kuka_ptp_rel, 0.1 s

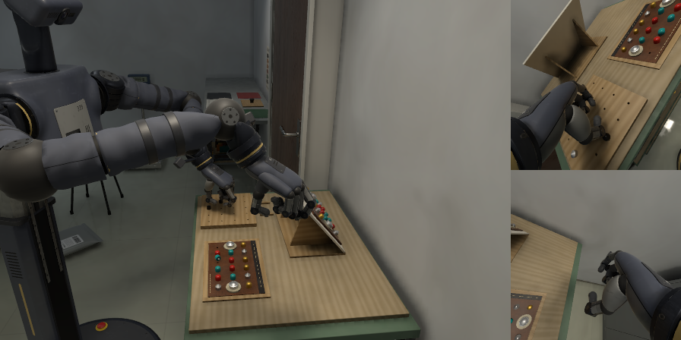R joints 92 37 -82 75 -114 70 -140, 701 -220 254, 0 0 -100, 100 0 0, 28, tips 16 17 107, 16 77 108, 6 43 74, -10 40 66, -21 39 59. L joints 62 57 -89 127 28 -67 73, 454 176 45, 0 0 -100, -99 16 0, 11, tips 17 -28 106, 17 -65 108, 7 -43 74, -10 -40 66, -21 -40 59. Torso joints 737. Base. Camera 782 -857 625, -19 90 -39, 98 21 1

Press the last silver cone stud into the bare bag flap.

R: GRIP(28.4)
L: PTP_REL {A1 -0.63, A2 4.22, A3 0.18, A4 0.76, A5 0.42, A6 3.13, A7 -1.71}
L: GRIP(10.3)
